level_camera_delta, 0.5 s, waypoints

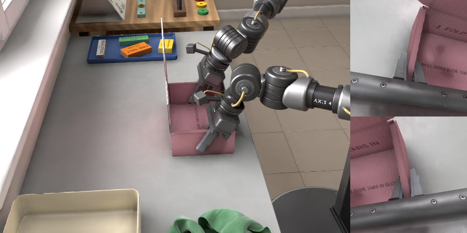R 33 752 1162, -51 86 -2, -5 0 100, 9. L 49 741 922, -49 87 -3, -6 0 100, 8. Base. Camera 775, -1 58 82, 100 3 0

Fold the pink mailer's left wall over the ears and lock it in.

R496512499500499504498 L495512499500499503499 B500500500
